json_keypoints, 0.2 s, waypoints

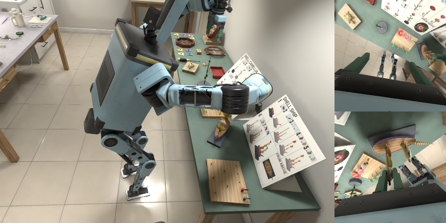R 481 -270 187, -27 33 -90, -78 -63 0, 15. L 504 81 443, 0 0 -100, 0 -100 0, 110. Base. Camera -170 -936 890, 30 69 -66, 94 -33 8
{"right": {"points": [512.8, -310.0, 295.0, 494.6, -258.8, 186.6, 467.1, -281.0, 186.5]}, "left": {"points": [503.6, 81.3, 562.9, 504.0, 16.0, 443.1, 503.8, 146.0, 442.7]}, "base": [0.0, 0.0, 0.000]}

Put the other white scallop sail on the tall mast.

{"right": {"points": [512.5, -309.5, 294.8, 503.5, -251.9, 185.9, 458.1, -288.7, 185.9]}, "left": {"points": [503.6, 81.4, 562.6, 504.0, 16.0, 442.8, 503.8, 146.0, 442.4]}}
